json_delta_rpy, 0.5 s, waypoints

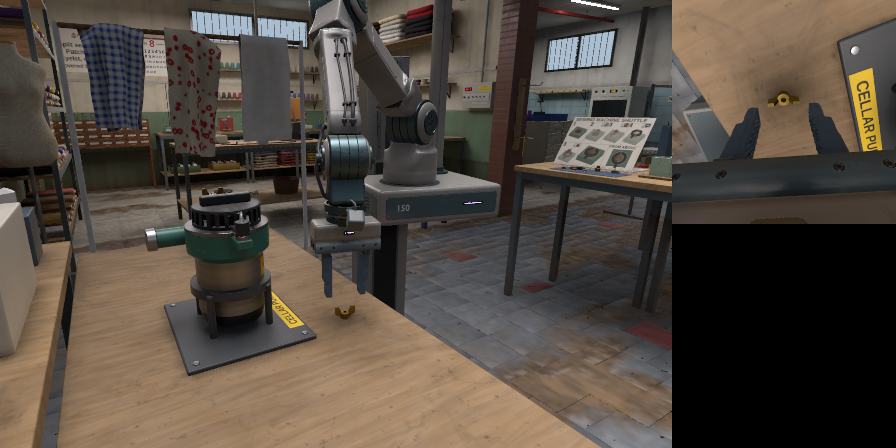R 465 -312 58, -1 -1 -100, -4 -100 1, 48. Base. Camera 1102 -508 355, -93 26 -27, 28 96 -1

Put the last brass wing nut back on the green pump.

{"arm": {"position": {"x": -0.3, "y": 0.8, "z": -34.7}, "rotation": {"roll": 0.0, "pitch": 0.0, "yaw": -0.2}}}
